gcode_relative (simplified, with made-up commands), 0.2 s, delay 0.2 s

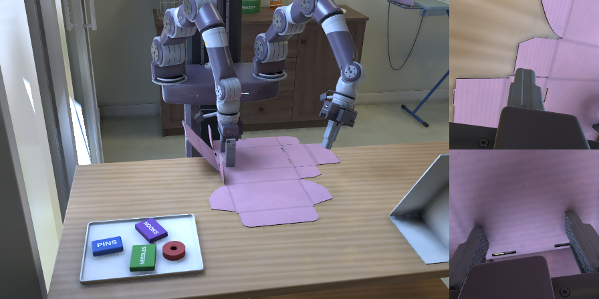R 443 -33 775, 0 0 -100, 100 1 0, 88. L 541 256 844, 25 -36 -90, 2 -93 37, 0. Base. Camera 1811 -259 1514, -88 14 -46, 15 99 1

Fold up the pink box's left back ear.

T1 G91 G1 X-0.5 Y0.3 Z2.9 A-3.9 B-5.0 C-0.3 S88.2
T2 G91 G1 X-0.2 Y0.4 Z0.1
